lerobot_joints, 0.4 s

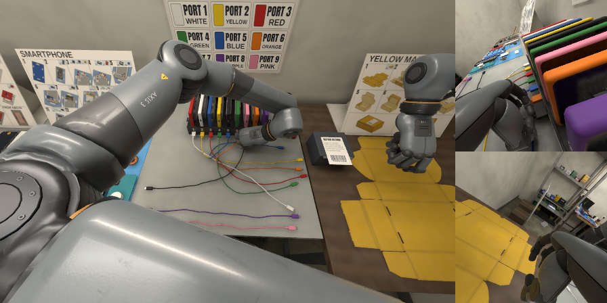R joints 107 68 -128 80 -59 99 5, 482 -347 166, 3 -8 -100, -98 -21 -1, 13, tips 17 26 108, 26 67 109, 6 44 75, -13 40 67. L joints 88 20 -107 66 -94 96 2, 528 82 10, 27 15 -95, 40 -92 -3, 0, tips 17 -38 107, 24 -51 108, 6 -44 66, -13 -41 59. Torso joints 635. Base. Head 18 58. Camera 114 21 576, 51 17 -84, 31 -95 0
{"right_j1.pos": 106.7, "right_j2.pos": 68.3, "right_j3.pos": -128.1, "right_j4.pos": 79.6, "right_j5.pos": -58.9, "right_j6.pos": 99.1, "right_j7.pos": 4.5, "right_grip.pos": 13, "right_thumb_x.pos": 17.4, "right_thumb_y.pos": 26.0, "right_thumb_z.pos": 107.6, "right_index_x.pos": 25.8, "right_index_y.pos": 66.8, "right_index_z.pos": 109.3, "right_middle_x.pos": 5.6, "right_middle_y.pos": 44.0, "right_middle_z.pos": 75.1, "right_ring_x.pos": -13.1, "right_ring_y.pos": 40.2, "right_ring_z.pos": 66.9, "left_j1.pos": 88.2, "left_j2.pos": 20.0, "left_j3.pos": -107.4, "left_j4.pos": 65.7, "left_j5.pos": -94.4, "left_j6.pos": 96.1, "left_j7.pos": 2.4, "left_grip.pos": 0, "left_thumb_x.pos": 16.6, "left_thumb_y.pos": -38.3, "left_thumb_z.pos": 107.2, "left_index_x.pos": 24.3, "left_index_y.pos": -51.3, "left_index_z.pos": 108.5, "left_middle_x.pos": 5.6, "left_middle_y.pos": -44.3, "left_middle_z.pos": 65.9, "left_ring_x.pos": -13.3, "left_ring_y.pos": -40.7, "left_ring_z.pos": 58.9, "t1.pos": 635.2, "forward.pos": 0.0, "left.pos": 0.0, "turn_left.pos": 0.0, "pan.pos": 18.2, "tilt.pos": 57.6}

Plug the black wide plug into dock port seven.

{"right_j1.pos": 106.7, "right_j2.pos": 68.3, "right_j3.pos": -128.2, "right_j4.pos": 79.7, "right_j5.pos": -58.9, "right_j6.pos": 99.1, "right_j7.pos": 4.6, "right_grip.pos": 14, "right_thumb_x.pos": 17.3, "right_thumb_y.pos": 26.2, "right_thumb_z.pos": 107.3, "right_index_x.pos": 25.7, "right_index_y.pos": 67.2, "right_index_z.pos": 109.1, "right_middle_x.pos": 5.6, "right_middle_y.pos": 44.0, "right_middle_z.pos": 75.4, "right_ring_x.pos": -13.1, "right_ring_y.pos": 40.2, "right_ring_z.pos": 67.4, "left_j1.pos": 89.0, "left_j2.pos": 20.9, "left_j3.pos": -106.9, "left_j4.pos": 68.0, "left_j5.pos": -93.7, "left_j6.pos": 97.0, "left_j7.pos": 3.6, "left_grip.pos": 6, "left_thumb_x.pos": 17.0, "left_thumb_y.pos": -29.2, "left_thumb_z.pos": 107.8, "left_index_x.pos": 25.0, "left_index_y.pos": -63.7, "left_index_z.pos": 108.7, "left_middle_x.pos": 5.6, "left_middle_y.pos": -43.2, "left_middle_z.pos": 75.2, "left_ring_x.pos": -13.2, "left_ring_y.pos": -40.2, "left_ring_z.pos": 66.7, "t1.pos": 635.3, "forward.pos": 0.4, "left.pos": 0.0, "turn_left.pos": 0.0, "pan.pos": 18.3, "tilt.pos": 57.6}
